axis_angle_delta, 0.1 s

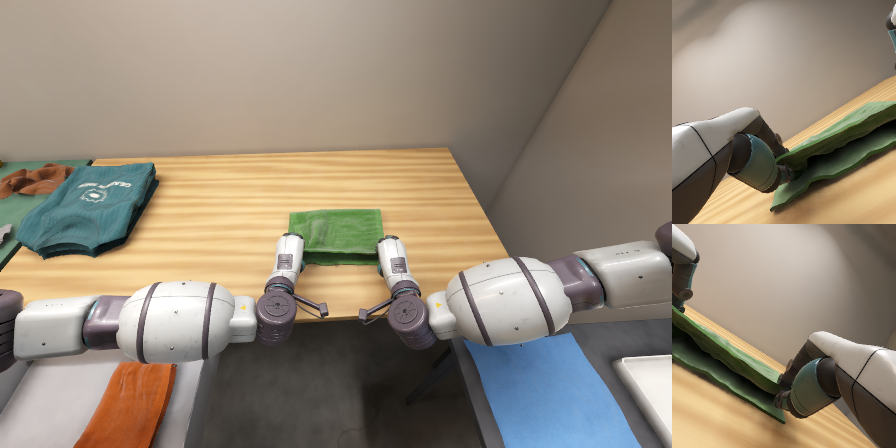R 613 -130 857, 66 1 -75, 75 1 66, 0, tips 21 46 154, 31 64 155, 7 60 153. L 621 108 860, 66 1 -75, -75 -2 -66, 0, tips 22 -49 153, 32 -64 155, 11 -63 156. Base. Head 0 49. Camera 158 0 1498, 66 0 -75, 0 -100 0

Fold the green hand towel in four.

right position: -0.3 0.0 0.0; rotation: -0.47 -0.09 -0.88 0.1; gripper: 0.0; thumb: 0.6 4.0 -1.9; index: -0.3 -2.9 -1.4; middle: 0.0 -0.9 -0.5
left position: -0.2 0.2 0.0; rotation: 0.59 -0.49 0.64 0.2; thumb: 0.4 -3.8 -1.8; index: -0.4 2.5 -1.2; middle: -0.4 1.5 -0.9
base: 0.0 0.0 0.0
